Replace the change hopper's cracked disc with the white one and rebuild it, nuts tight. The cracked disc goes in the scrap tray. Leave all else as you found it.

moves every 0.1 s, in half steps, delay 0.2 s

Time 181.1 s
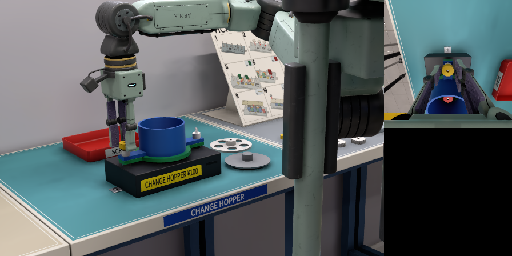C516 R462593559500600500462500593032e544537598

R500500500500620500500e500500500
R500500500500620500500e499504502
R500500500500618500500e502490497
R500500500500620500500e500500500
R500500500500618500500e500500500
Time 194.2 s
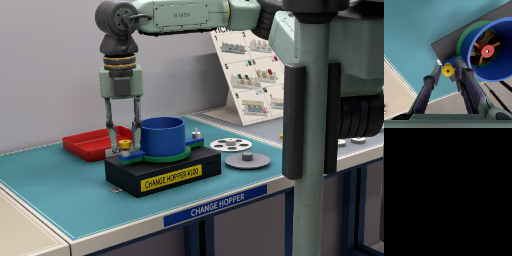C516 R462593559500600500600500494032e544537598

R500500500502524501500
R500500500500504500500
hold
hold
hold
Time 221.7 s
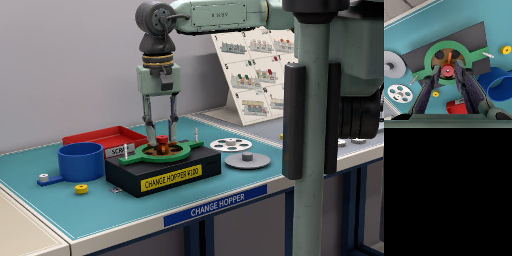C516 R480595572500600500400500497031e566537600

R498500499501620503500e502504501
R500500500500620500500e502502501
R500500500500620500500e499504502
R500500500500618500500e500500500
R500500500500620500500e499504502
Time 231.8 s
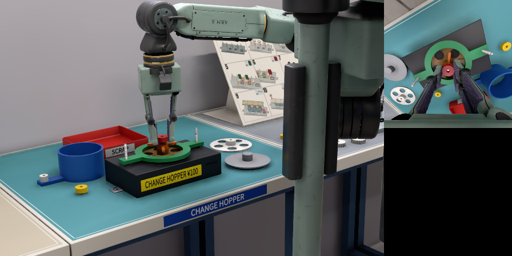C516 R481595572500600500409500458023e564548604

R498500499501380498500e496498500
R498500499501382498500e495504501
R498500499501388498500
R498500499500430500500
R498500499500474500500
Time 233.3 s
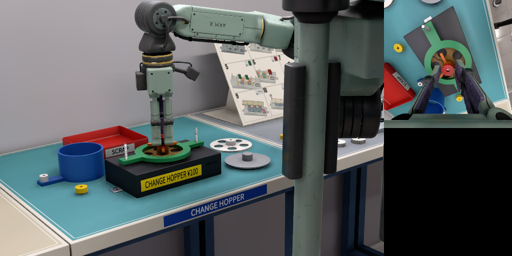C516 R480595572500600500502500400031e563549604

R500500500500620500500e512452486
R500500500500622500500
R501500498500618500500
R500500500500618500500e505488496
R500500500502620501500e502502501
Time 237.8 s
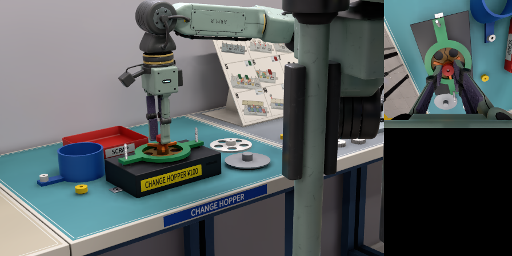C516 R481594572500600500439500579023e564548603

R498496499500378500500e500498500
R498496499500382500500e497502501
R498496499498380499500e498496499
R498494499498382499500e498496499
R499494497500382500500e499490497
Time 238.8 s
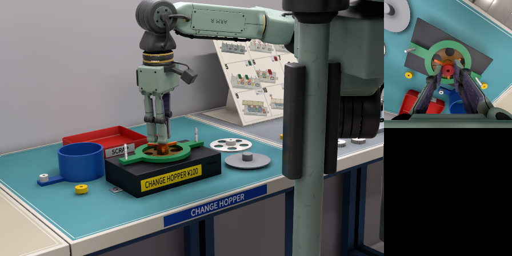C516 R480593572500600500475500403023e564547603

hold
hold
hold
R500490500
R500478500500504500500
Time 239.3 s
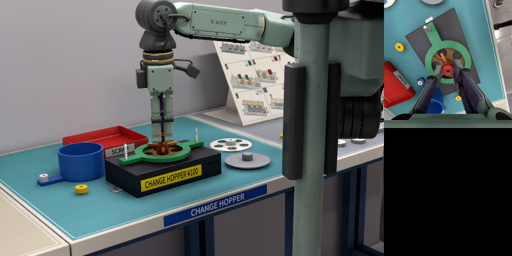C516 R480593572500600500517500401023e563550604

R497472505500528500500
R495472513500556500500
R489484528500582500500
R482498543500600500500e506464490
R476514558500610500500e503468490
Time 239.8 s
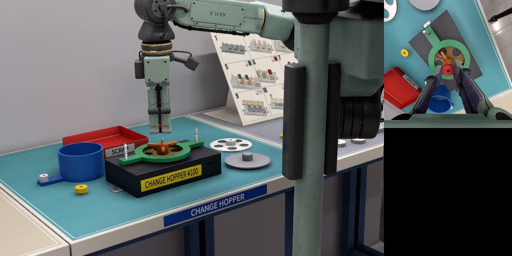C516 R480588574500600500488500401023e563544602

R475526564500610500500
R474534566502612501500
R474540566502612501500
R476546562502610501500
R477552556502610501500
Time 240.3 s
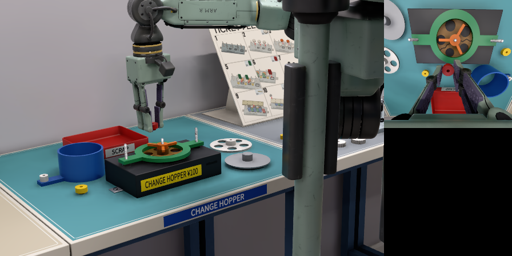C516 R473593590501600500409501459023e562539601

R482556543502608501500
R487558531502608501500
R492552518502592501500
R497542510502570501500
R501532503502540501500
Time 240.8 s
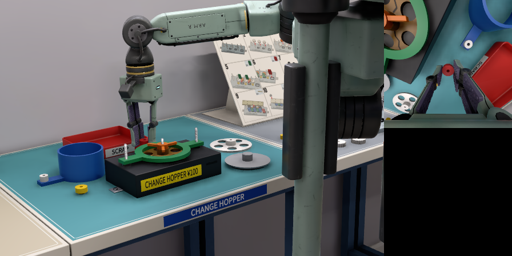C516 R468608602501600500417501556023e558540601

R500524500
hold
R498504499
hold
hold
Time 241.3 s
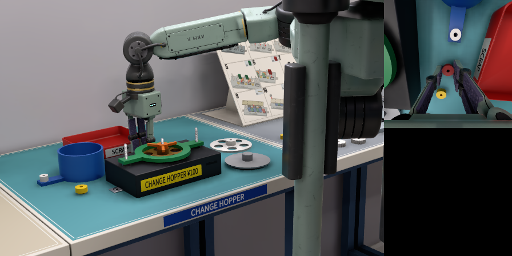C516 R468615603500600500433500574023e557541602

R500502500499500502513
hold
R500500500500500500500
hold
R501496498
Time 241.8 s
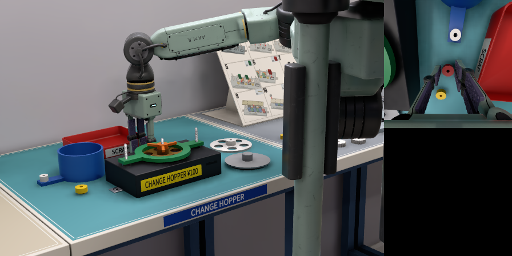C516 R468615603500600500433500575037e558542602

R500484500
R500468500500502500529
R503444495500510500500e506490497
R506426485500520500500e510494499
R515418462500530500500e514494499
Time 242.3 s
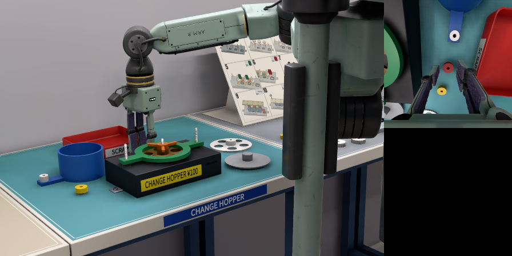C516 R468608602500600500436500577044e558539601

R525418436500536500500e520480493
R535434412500540500500e523490497
R540458398498540499500
R540480398498540499500e515492497
R535496407498538499500e506504501
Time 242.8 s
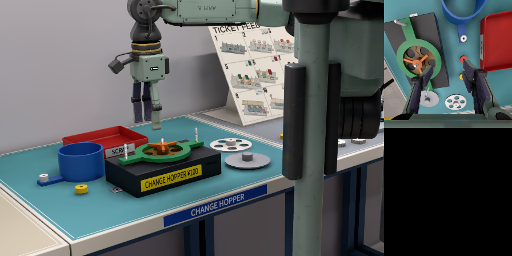C516 R475589584499600501464499593066e564536600

R525514436498532499500e501510503
R513526466498526499500e502504501
R505520487498516499500
hold
R501500498498500499500
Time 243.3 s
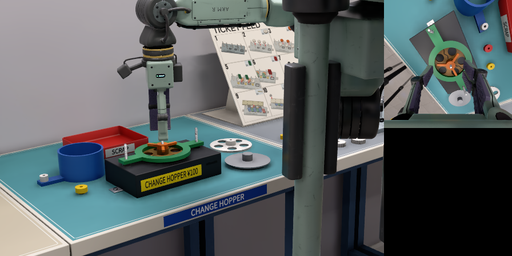C516 R481591569500600501490499599066e566536600

hold
R500502500
R500512500
R500524500
R500530500
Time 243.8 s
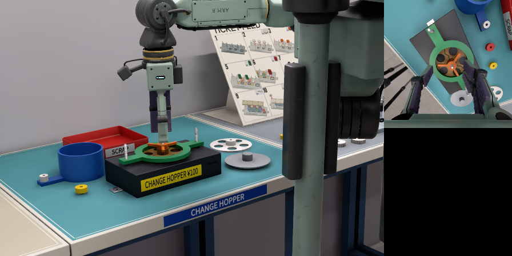C516 R481593569500600500490500599066e566537600

R500530500500500500460
R500518500500500500460
R500506500500500500460
R500500500500500500460
R500500500500500500460
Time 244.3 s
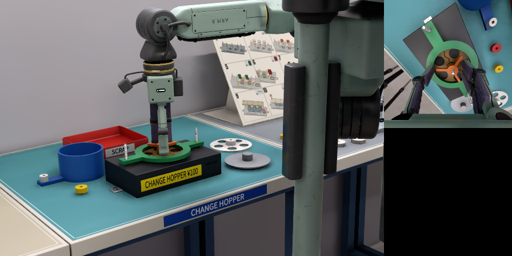C516 R481598569500600500490500599055e565539601

R500500500500500500490
R500500500500500500490
R500500500500500500490
hold
hold
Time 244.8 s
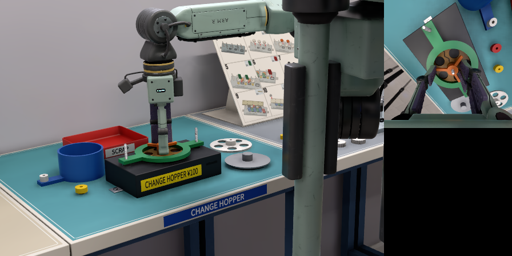C516 R481598569500600500490500599051e565539601

R500498500
R500490500
R500478500
R500468500
R499462497
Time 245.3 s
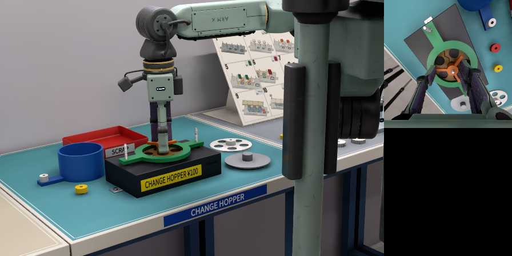C516 R481596569500600500490500599050e565538601

R490460485
R477460468
R459474442e432502498
R442486416e404512498
R433500404e393500485
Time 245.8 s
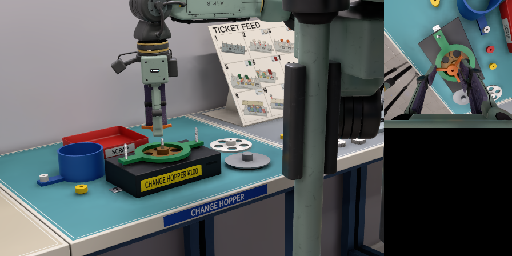C516 R476586562500600500490500599050e558534599

R432512401
R436532406e396524477
R442554416e403544481
R453582434e423548486
R469594454
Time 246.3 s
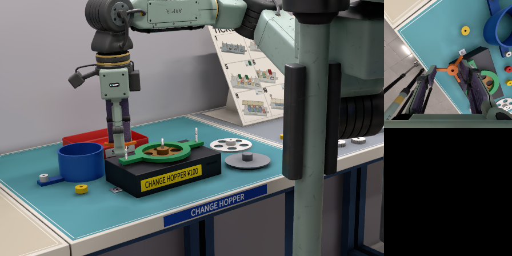C516 R459592537501600500490500599050e528538593

R483590474
R493574489
R499552497
R502532501
R501514503
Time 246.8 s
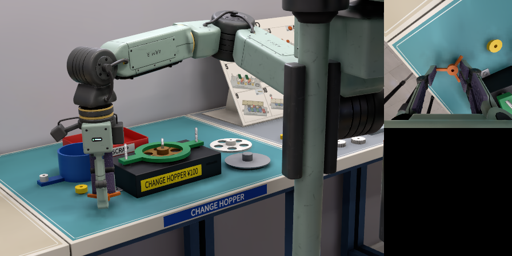C516 R454613530501600500490500599050e519548592

hold
hold
R500500500500500500515
hold
hold
hold
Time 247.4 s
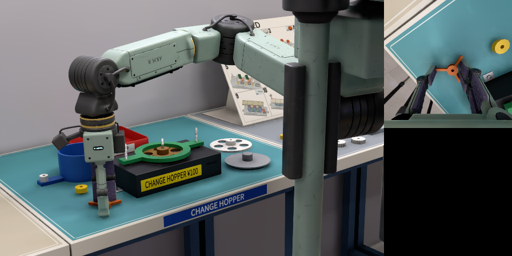C516 R454615530500600500490500599053e519548592

hold
hold
R500494500
R500484500
R501460503500502500470
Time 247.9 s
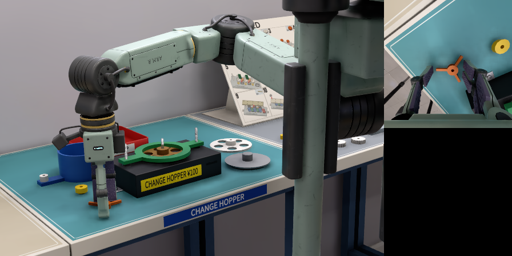C516 R454615530500600500490500599066e519548592

R503432506500510500500
R514410520500518500500
R529400538500524500500
R546412561500526500500
R561438583500528500500e596482530
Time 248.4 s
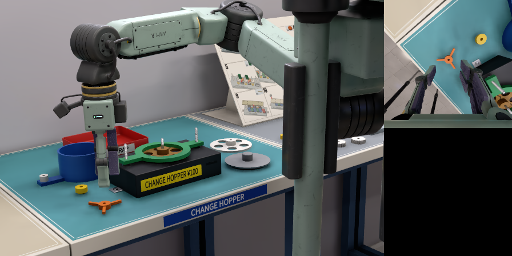C516 R457595534500600500502500600045e526538592

R571468594498528499500
R572494595499528497500
R557512577501524498500
R537526549501520498500
R517526523501514498500
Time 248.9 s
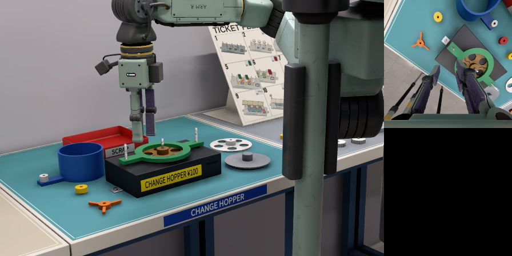C516 R474588557499600500527501596036e553537600

R507514508
hold
hold
hold
R500510500
R499520502
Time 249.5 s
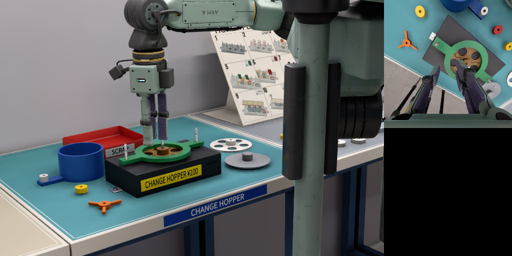C516 R477591560500600500533500595036e557538600

R499530502
R502536501500502500500
R502536501
R500526500500500500464
R500514500
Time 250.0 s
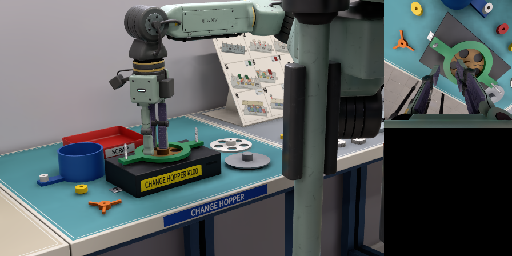C516 R477598560500600500533500594036e557542602

hold
hold
hold
hold
hold
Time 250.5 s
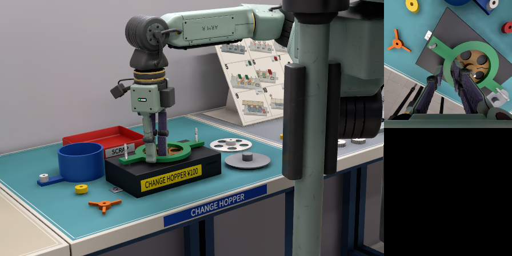C516 R477601560500600500533500594021e557542602

hold
R500498500
R500488500
R500474500
R500462500
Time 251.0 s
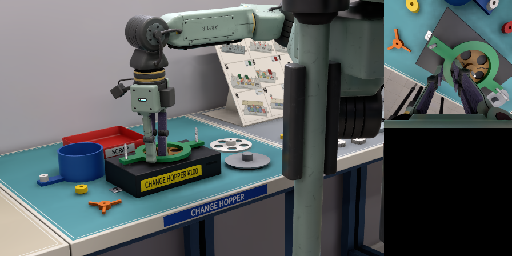C516 R477600560500600500533500594021e557542602

R500454500
R500452500
R501454503500498500500
R503458515500486500500
R507466532500472500500
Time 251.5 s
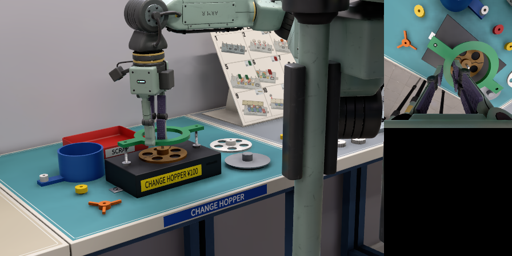C516 R477589560500600499533500595020e557537600

R515488562500458500500
R523510589500448500500
R527524605500442500500e555528509
R527528605502444501500e553524505
R526530607502442501500e551512499
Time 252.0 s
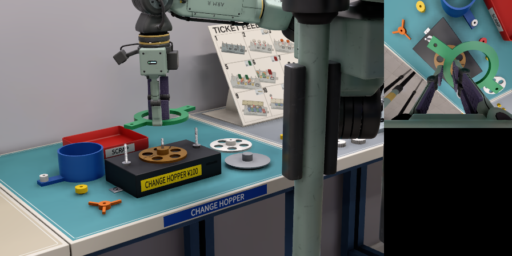C516 R481586576500600499498501600020e567543602

R527532610502442501500e545510498
R529530611503442499500
R529530606503442499500
R528534608502440501500
R525536604502442501500
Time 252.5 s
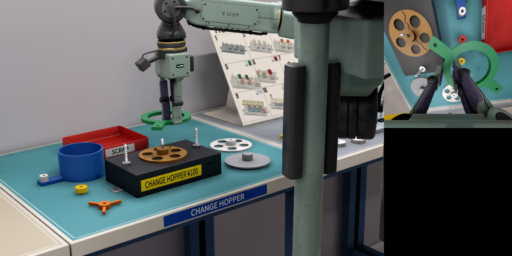C516 R488594606500600499446501584020e578550603

R525546602502442501500
R523556589502444501500
R515560559503452499500
R507556532503462499500
R501542510502480501500
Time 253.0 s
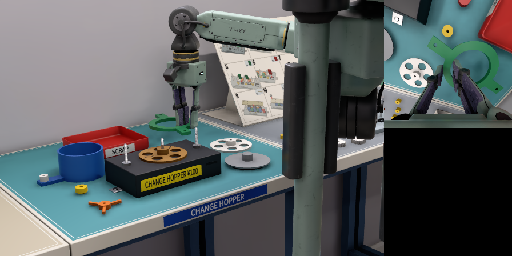C516 R495606632500600499411500546020e580560604

R499526502502494501500
R498514499
hold
hold
R500502500498500499515
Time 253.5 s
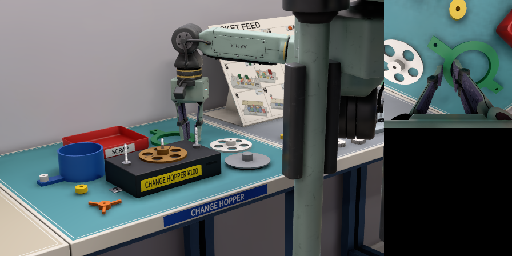C516 R496615634500600500406500534020e580563604

hold
hold
hold
hold
hold
R498498499500500500500
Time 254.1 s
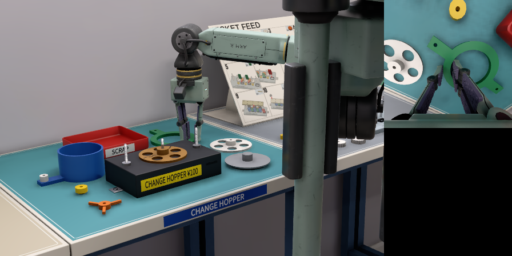C516 R496615634500600500406500534023e580563604

hold
R500494500
R500486500
R497472489500500500506
R493458468
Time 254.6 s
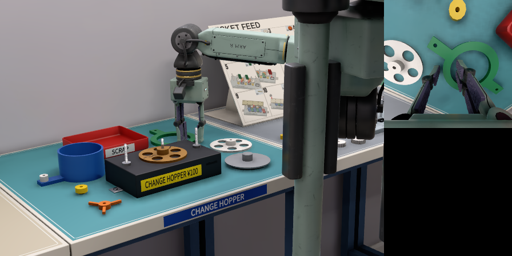C516 R495614634500600500406500534036e580562604

R488450440
R480454415
R476460401
R475462396e491446492
R474460393e484440491
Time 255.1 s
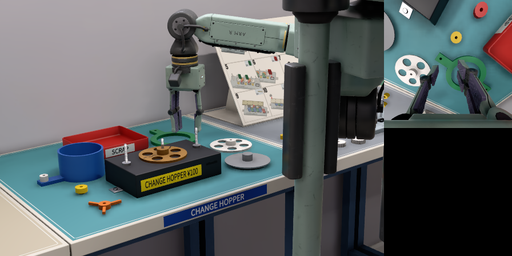C516 R492603619500600500406500533042e579556604

R474460393
R474460393
R475460391
R477466399
R478478409
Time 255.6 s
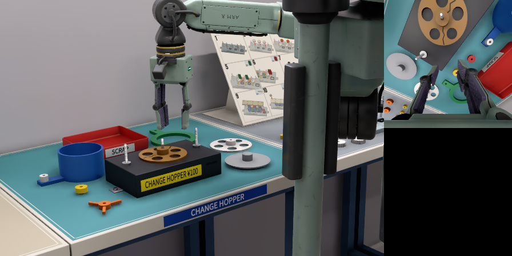C516 R485592591500600501406500534042e572543602

R483496430
R490516457
R494522483
hold
R500502500
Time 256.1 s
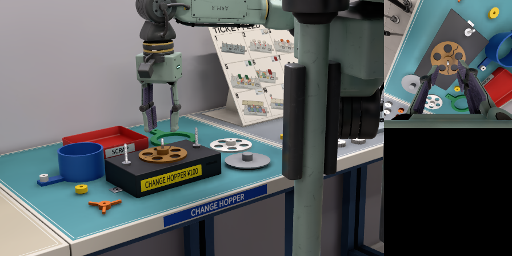C516 R481590572500600500406500533042e565540601

hold
hold
R500508500
R500518500
R500530500
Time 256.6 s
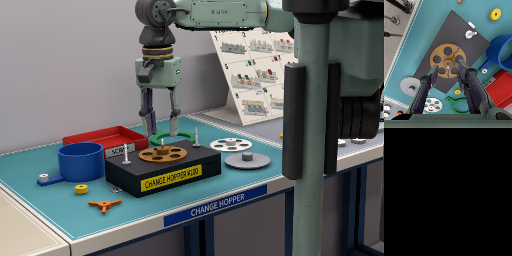C516 R481592572500600500406500533042e565541602

R500536500
R500534500
R500526500500500500460
R500514500500500500460
R500504500499500502460
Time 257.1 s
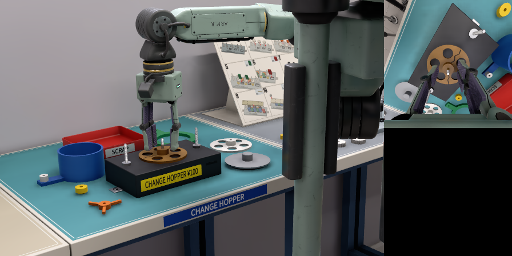C516 R481600572501600500406501534040e565544603

hold
hold
hold
hold
hold
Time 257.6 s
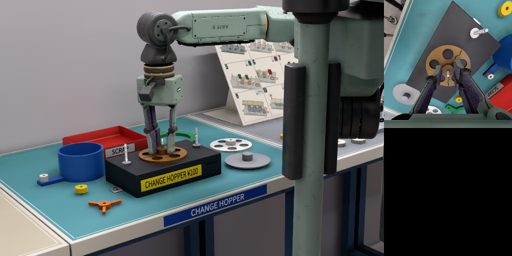C516 R481600572500600499406500534024e566545603

hold
hold
R500498500
R500490500
R500480500
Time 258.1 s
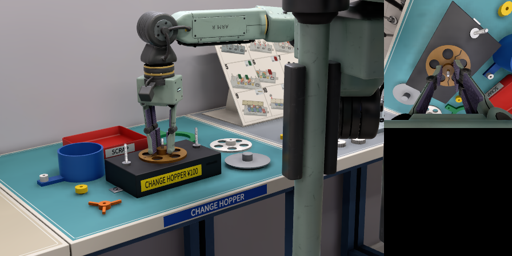C516 R481600572500600499406500534023e566545603

R500468500
R500460500
R500458500
R498460503
R490462513
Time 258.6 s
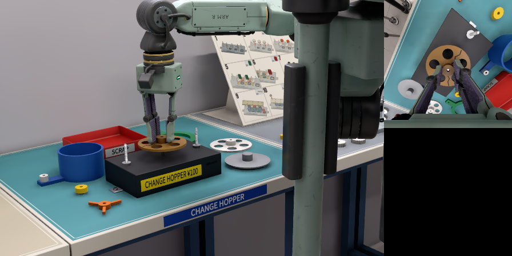C516 R481591572500600499406500534023e566541602

R479466529
R459484555
R443504580
R435518594
R431524596
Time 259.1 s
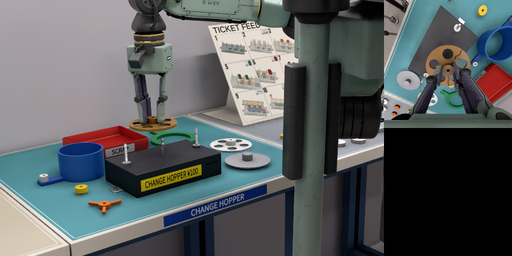C516 R473585583500600499406501534023e560540601

R431526596
R432526595
R430528598
R432528595
R437534590
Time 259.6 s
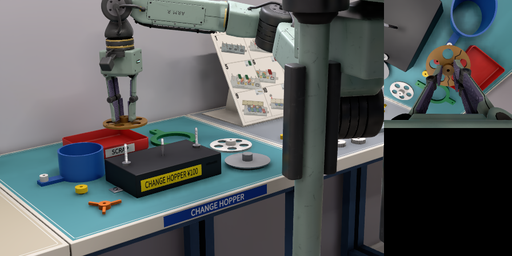C516 R454592609500600498406501534023e542546600

R443540580
R463542553
R480538527
R491522511
hold
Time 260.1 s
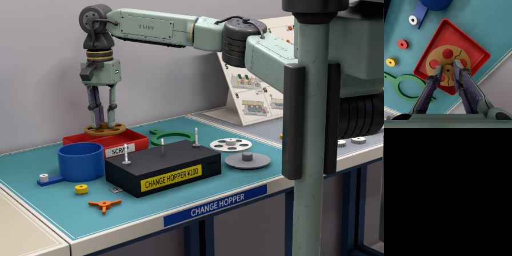C516 R442601626500600499406501534023e527551596

hold
R500500500
R500502500
R501508498
R502516497
R501526498
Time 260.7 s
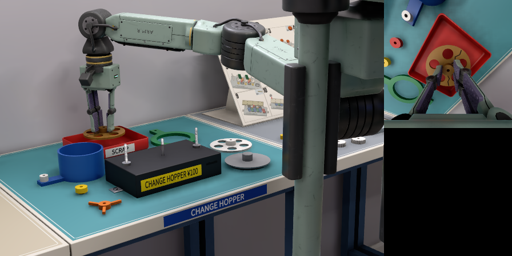C516 R441603626500600499406500534023e526553596

R501534498
R501532498
R502524501
R502512501
hold
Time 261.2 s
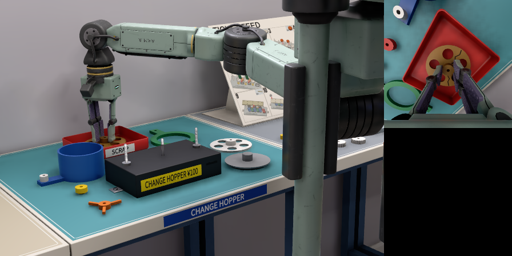C516 R442610626500600499406500533023e527556597

hold
R498500499501500498518
hold
hold
R502498501
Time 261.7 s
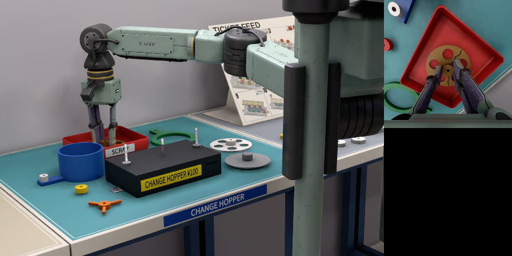C516 R442612626501600500406501533029e527557597

hold
hold
hold
R500490500
R503476499
R523462500
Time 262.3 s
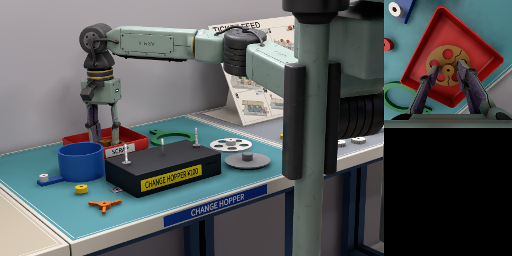C516 R442612626501600500406501534042e527556597

R549456498
R586468499
R615486497
R628498495
R632500495
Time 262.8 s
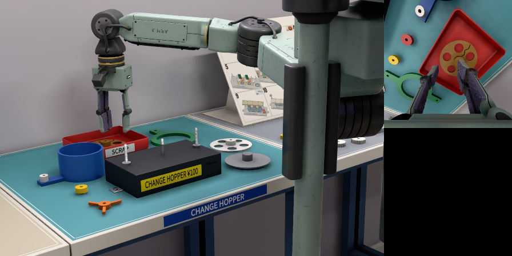C516 R456603625500600501406500534042e546551602

R632502495
R630502494
R630502494
R630502494
R623502495
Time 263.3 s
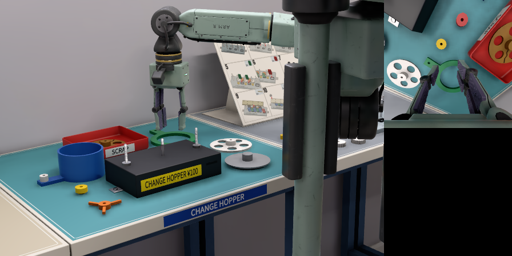C516 R491603624500600501406500534042e582550602

R615506497
R583516497
R543524497
R516520500
R504508500
